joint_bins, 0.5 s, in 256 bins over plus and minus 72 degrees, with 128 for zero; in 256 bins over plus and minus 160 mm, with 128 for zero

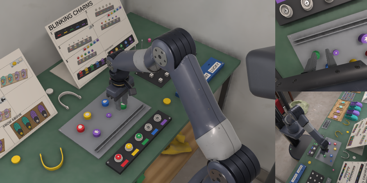R joints 13 52 72 0 57 -13, 572 -120 854, -2 0 -100, 0 100 0, 28. Torso joints 490. Base. Camera -52 570 1874, 43 -55 -71, -79 -62 0

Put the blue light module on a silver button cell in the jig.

131 153 78 128 153 125 66 128 128 128 128
